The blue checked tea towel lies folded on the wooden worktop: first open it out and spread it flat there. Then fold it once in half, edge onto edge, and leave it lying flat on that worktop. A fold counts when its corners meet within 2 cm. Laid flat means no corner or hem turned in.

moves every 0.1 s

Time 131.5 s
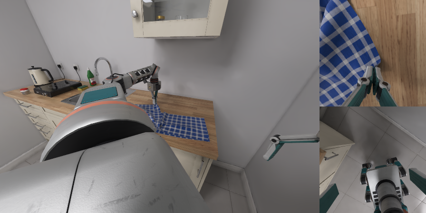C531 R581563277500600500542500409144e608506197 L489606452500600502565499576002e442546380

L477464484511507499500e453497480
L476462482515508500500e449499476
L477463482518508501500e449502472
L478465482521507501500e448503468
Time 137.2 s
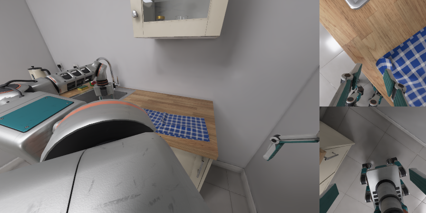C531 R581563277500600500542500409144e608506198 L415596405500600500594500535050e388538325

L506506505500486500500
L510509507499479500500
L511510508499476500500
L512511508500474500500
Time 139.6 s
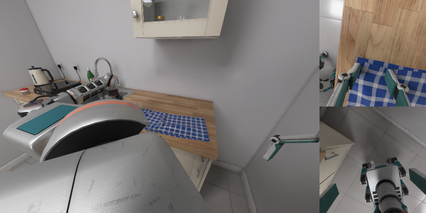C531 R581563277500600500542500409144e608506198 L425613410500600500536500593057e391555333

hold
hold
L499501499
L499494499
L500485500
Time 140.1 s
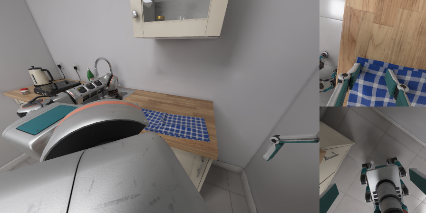C531 R581563277500600500542500409144e608506198 L425613409500600500536500593058e391555333

L503472503
L506463507
L509463510
L509470510e507485515
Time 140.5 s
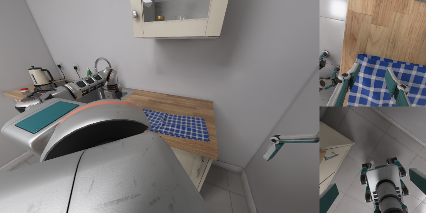C531 R581563277500600500542500409144e608506198 L426605411500600500536500593058e391549335

L506481507
hold
hold
hold
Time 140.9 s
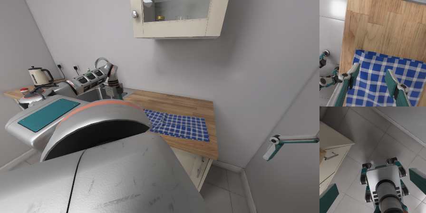C531 R581563277500600500542500409144e609506198 L428599413500600500536500593058e393548337

hold
hold
L507501508500500500496
L515502516500500500487
L527504529
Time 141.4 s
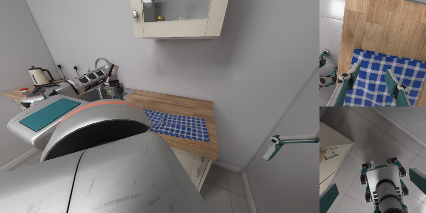C531 R581563277500600500542500409144e609506198 L429599415500600500536500593052e394548340

L536506539500500500484
L544508546e535504547
L547511548
L545516544
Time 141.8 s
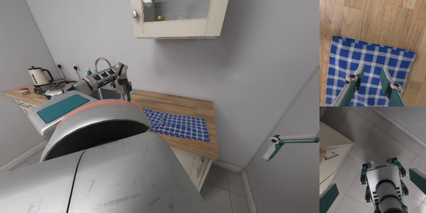C531 R581563277500600500542500409144e609506198 L439601425500600499536501593036e403548353

L539519537
L526521524
L515520513
L506519505
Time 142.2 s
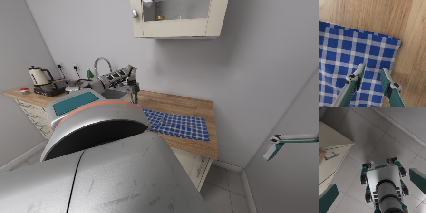C531 R581562277500600500542500409144e608506197 L450607436500600499536501593036e412549362

L501517502
L500515501
L499513501
L493509502e497508497
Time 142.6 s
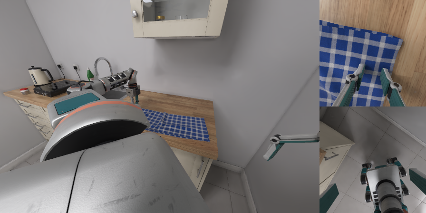C531 R581562277500600500542500409144e608506198 L451612437500600500536500593036e412550362

L485505503501498500500e497505497
L478502505
L475502506500497500500
L474502506500497500500
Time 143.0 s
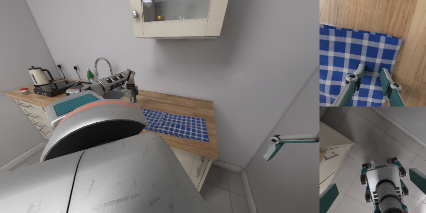C531 R581563277500600500542500409144e608506198 L446613438500600500535500594036e411551361

L476500506500497500500
L482491504
L489480503
L496463501500499500500
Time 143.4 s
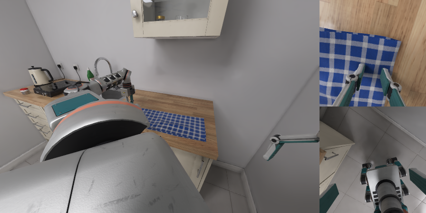C531 R581563277500600500542500409144e608506198 L440611440500600500532500595036e410550360

L499451500e502483502
L500451500e503485502
L500459500
L500474500
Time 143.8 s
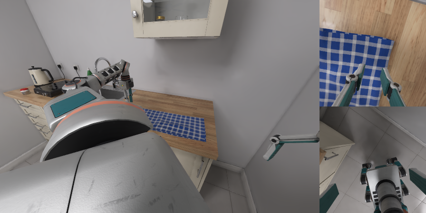C531 R581563277500600500542500409144e608506198 L439597440501600500532500595036e411545361

hold
hold
hold
hold
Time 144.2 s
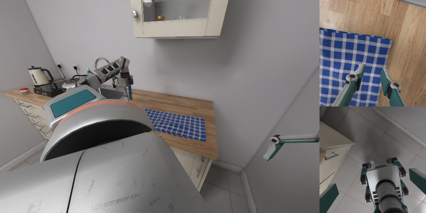C531 R581563277500600500542500409144e608506198 L439594440500600500532500595036e411544362

L500491503503504501538
L500481507506509502540
L500471512510514504540
L500466517511517504540
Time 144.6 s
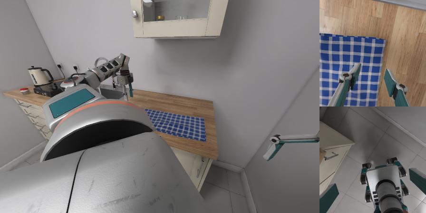C531 R581563277500600500542500409144e608506198 L439588442498600506540495591067e411542361

L501467524505519503540
L501470528497519501540
L501476530492518499539
L502484527490516499500e554492536
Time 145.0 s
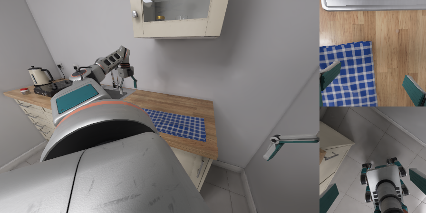C531 R581563277500600500542500409144e608506198 L439579449498600507556496583130e418536367

L502493518493511498500e540498526
L502499508495506499500e525502515
hold
L500500501
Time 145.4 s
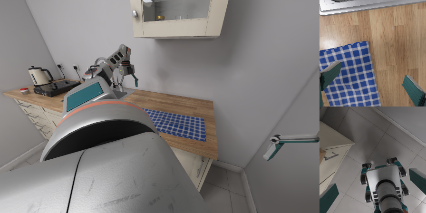C531 R581563277500600500542500409144e608506198 L440577453500600500564500577130e428536373

hold
hold
hold
hold
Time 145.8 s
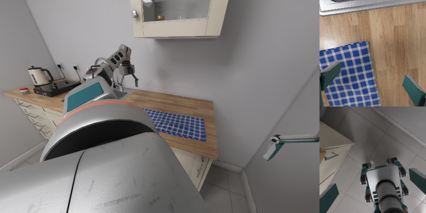C531 R581563277500600500542500409144e608506198 L440577454500600500564500577130e429536374

hold
hold
hold
hold
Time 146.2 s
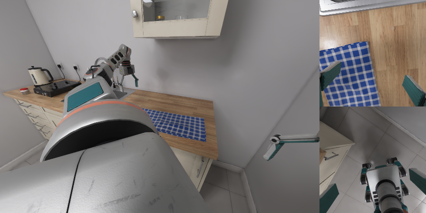C531 R581563277500600500542500409144e608506198 L440577454500600500564500577130e429536374

hold
hold
hold
hold
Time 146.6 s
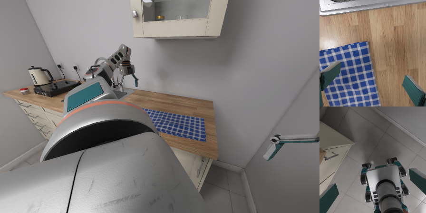C531 R581563277500600500542500409144e608506198 L440577454500600500564500577130e429536374

done
